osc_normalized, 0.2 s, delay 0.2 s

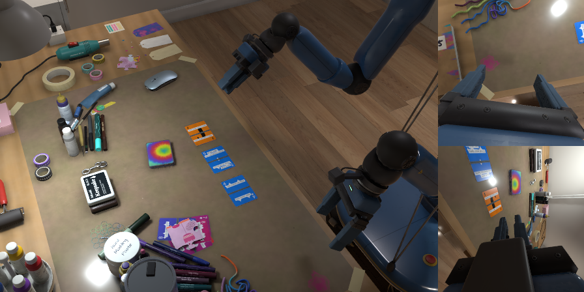R 630 -311 142, 79 -1 -61, 61 0 79, 16. L 622 178 99, 50 -4 -86, -34 -93 -15, 94. Camera 1086 613 944, -30 -64 -71, -90 44 -1

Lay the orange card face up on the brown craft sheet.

done
